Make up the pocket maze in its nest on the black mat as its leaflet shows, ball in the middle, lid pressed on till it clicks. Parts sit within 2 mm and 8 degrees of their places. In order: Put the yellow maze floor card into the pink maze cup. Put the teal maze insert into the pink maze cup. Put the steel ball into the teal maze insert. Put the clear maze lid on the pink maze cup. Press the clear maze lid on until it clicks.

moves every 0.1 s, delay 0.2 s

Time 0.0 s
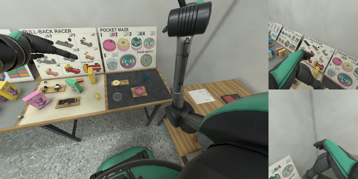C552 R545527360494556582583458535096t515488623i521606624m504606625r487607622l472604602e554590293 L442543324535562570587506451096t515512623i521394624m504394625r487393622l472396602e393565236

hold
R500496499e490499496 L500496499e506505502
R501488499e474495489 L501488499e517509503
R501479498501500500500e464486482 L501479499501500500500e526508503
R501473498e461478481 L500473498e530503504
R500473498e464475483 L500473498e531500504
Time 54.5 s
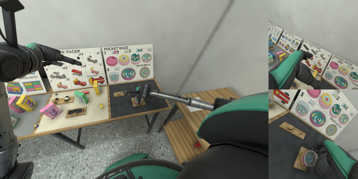C548 R513636354501600498494502600056t515509625i524579625m507580625r490541563l479540557e592576296 L439545331535562570587505451096t515512623i521394624m504394625r487393622l472396602e418588245

R499504500
R500503500500500500500
R502502499500500502500
R502501499500500504500
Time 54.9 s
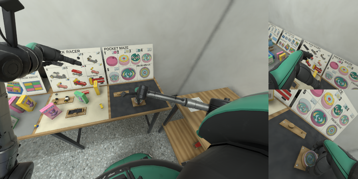C548 R512638354507600500494501600056t516509625i524579625m507580625r490541563l479540557e589578297 L439545331535562570587505451096t515512623i521394624m504394625r487393622l472396602e418588244

R501501500500500504500
R501501500499500503500
hold
hold
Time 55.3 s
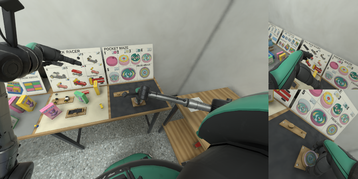C548 R512639354503600499494501600056t516509625i524579625m507580625r490541563l479540557e591577296 L439545331535562570587505451096t515512623i521394624m504394625r487393622l472396602e418588245

hold
Rt500501500i500499500m500499500
Rt500499500i500499500m500499500
Ri500501500m500501500
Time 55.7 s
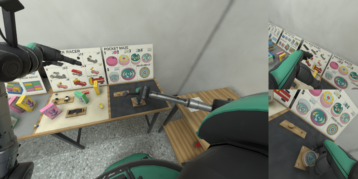C548 R513639354502600499494502600056t516509625i524579625m507580625r490541563l479540557e591577296 L439545331535562570587505451096t515512623i521394624m504394625r487393622l472396602e418588244

Rt500498500i500502500m500502500
Rt500498500i500503500m500503500
hold
R500498500501500501500t500501500i500504500m500503500r500500502l500500501
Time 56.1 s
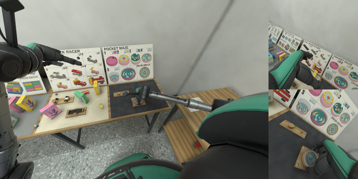C548 R513639354502600499494502600059t516507625i524581625m507582625r490541563l479540557e591577296 L439545331535562570587505451096t515512623i521394624m504394625r487393622l472396602e418588244

R500495499l500500502
R500493499501499502500m500502500r500500502
R501492499
R501492499t499505500i500494500m500494500r500500501l500500501
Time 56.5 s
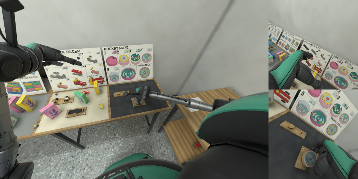C548 R512638353501600499494501600062t516507625i524585625m507585625r490541565l479539558e592577295 L439545331535562570587505451096t515512623i521394624m504394625r487393622l472396602e418588244

R500494500t499510500i500488500m500488500
R500496500t500511500i500488500m500488500
R500498500t500510500i500489500m500489500
Rt500509500i500495500m500496500
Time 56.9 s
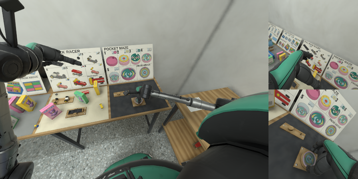C548 R513635353499600500493500600047t515514625i524576625m507576625r490541566l479539559e593575295 L439545331535562570587505451096t515512623i521394624m504394625r487393622l472396602e418588245

Rt500503500i500497500m500497500
Rm499500500
R500501500t500504499i499497500m500497500
Rt500503500i500499500m500499500
R500502500t500505499i500498500m500498500
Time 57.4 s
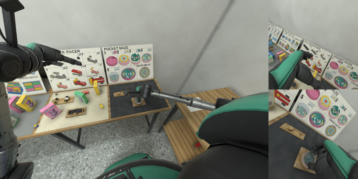C548 R513635353499600500493500600031t515523625i524569625m506569625r490541566l479539559e593575295 L439545331535562570587505451096t515512623i521394624m504394625r487393622l472396602e418588245

Rt499500500i500501500m500501500
Rt500499500
hold
hold
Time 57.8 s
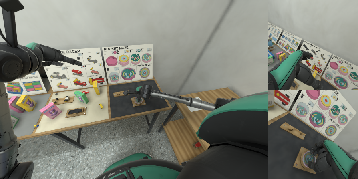C548 R513635353500600500493500600025t515527624i524567625m506568625r490541566l479539559e593575295 L439545331535562570587505451096t515512623i521394624m504394625r487393622l472396602e418588244

R500500499
R500502499
R501504500
R500505500500500499500
R500505500
R500505499
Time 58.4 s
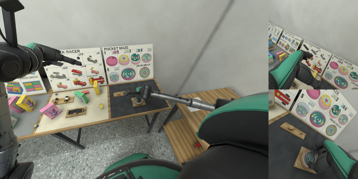C548 R513636353500600500493500600028t515525624i523568625m506569625r490541566l479539559e593576295 L439545331535562570587505451096t515512623i521394624m504394625r487393622l472396602e418588245

R500507499500500500500
R501509499
R501510499i501501500
R501512499
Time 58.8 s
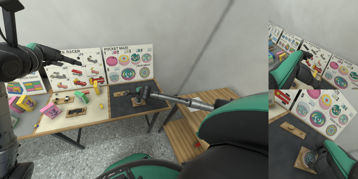C548 R513637354500600500493500600028t515525624i523568625m506569625r490541566l479539559e592576295 L439545331535562570587505451096t515512623i521394624m504394625r487393622l472396602e418588245

R500500500
hold
hold
hold
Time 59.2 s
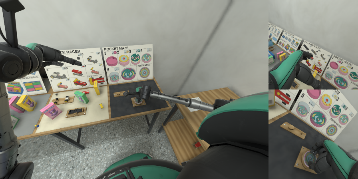C548 R512637353500600499493501600028t514526624i524569625m506569625r490541566l479539559e592576296 L439545331535562570587505451096t515512623i521394624m504394625r487393622l472396602e418588245

R501501499
hold
R501499500t501498500i499501500m500501500
R501496500
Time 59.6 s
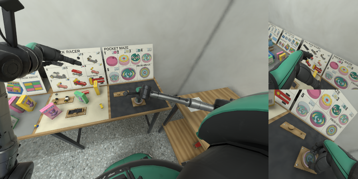C548 R512637353500600500493500600029t515525624i524569625m506569625r490541566l479539559e592576295 L439545331535562570587505451096t515512623i521394624m504394625r487393622l472396602e418588245

R501489499501500500500t500493500i500505500m500505500
R501480497504500501500t499489500i500510500m500510500
R503472492507500503500t499486500i500514500m500515500
R506466485512500505500t500484500i500516500m500516500
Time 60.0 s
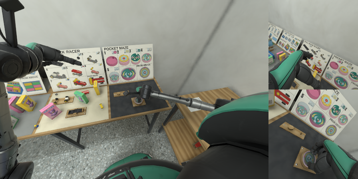C548 R513635353500600500493500600033t516522624i524571625m506571625r490541566l479539559e593576295 L439545331535562570587505451096t515512623i521394624m504394625r487393622l472396602e418588244

R508462478515500506500m500511500
R510462473517500507500
R511467472516500507500
R510475476514500506500
